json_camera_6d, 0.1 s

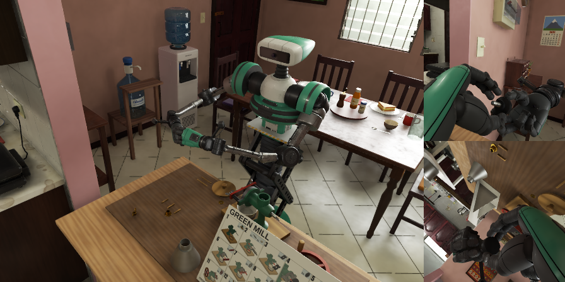R -144 -30 1465, 42 -4 -91, 8 100 0, 25, tips 15 27 124, 24 66 125, 7 68 125, -10 42 56, -22 42 51. L -130 -29 1438, -40 3 92, 83 43 35, 30, tips 15 -24 125, 23 -69 126, 6 -70 126, -9 -40 66, -21 -39 59. Base. Camera 1026, 4 -85 -52
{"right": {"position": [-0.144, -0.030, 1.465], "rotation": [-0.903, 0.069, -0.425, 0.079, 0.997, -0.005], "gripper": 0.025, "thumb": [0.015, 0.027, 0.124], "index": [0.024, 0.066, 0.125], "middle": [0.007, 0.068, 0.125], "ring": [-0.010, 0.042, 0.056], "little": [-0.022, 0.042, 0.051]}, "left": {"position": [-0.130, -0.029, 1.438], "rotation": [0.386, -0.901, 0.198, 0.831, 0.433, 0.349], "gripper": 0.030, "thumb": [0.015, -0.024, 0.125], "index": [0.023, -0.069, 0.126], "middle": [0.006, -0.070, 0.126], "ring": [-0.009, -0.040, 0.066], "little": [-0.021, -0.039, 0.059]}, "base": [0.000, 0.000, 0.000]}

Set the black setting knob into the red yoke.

{"right": {"position": [-0.144, -0.030, 1.465], "rotation": [-0.902, 0.071, -0.426, 0.081, 0.997, -0.006], "gripper": 0.010, "thumb": [0.016, 0.044, 0.119], "index": [0.023, 0.058, 0.123], "middle": [0.006, 0.059, 0.122], "ring": [-0.011, 0.042, 0.056], "little": [-0.021, 0.042, 0.051]}, "left": {"position": [-0.128, -0.029, 1.431], "rotation": [0.386, -0.901, 0.199, 0.831, 0.433, 0.349], "gripper": 0.030, "thumb": [0.015, -0.024, 0.125], "index": [0.023, -0.069, 0.126], "middle": [0.006, -0.070, 0.126], "ring": [-0.010, -0.040, 0.066], "little": [-0.021, -0.039, 0.059]}, "base": [0.000, 0.000, 0.000]}
